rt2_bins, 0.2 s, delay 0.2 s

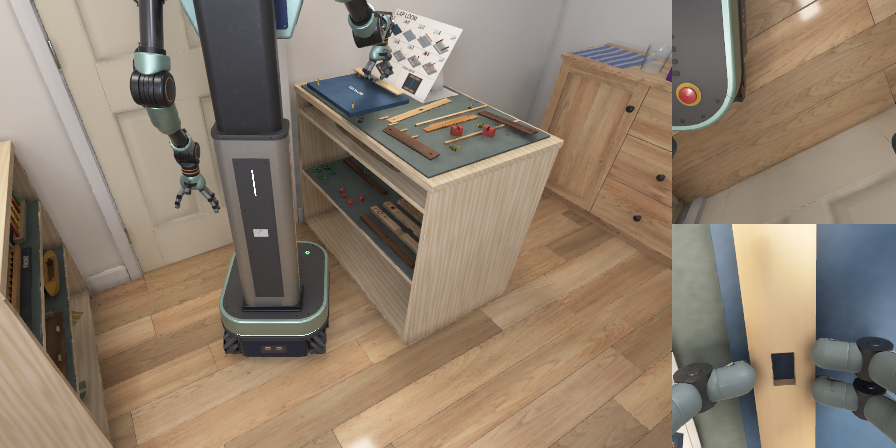R 581 -417 852, -1 3 -100, -49 87 3, 29, tips 0 -24 130, 12 22 132, -12 22 131. L 80 285 549, 0 6 -100, 3 100 6, 126, tips 0 75 145, 12 -74 147, -12 -74 147. Base. Camera -1190 -236 1480, 78 0 -62, 0 -100 0

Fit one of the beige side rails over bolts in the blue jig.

0 128 128 124 128 128 128 227 128 128 128 128 128 128 128 128 128 128 128 128 128 128 128 0 128 128 128 128 128 128 128 128 128 128 128 128
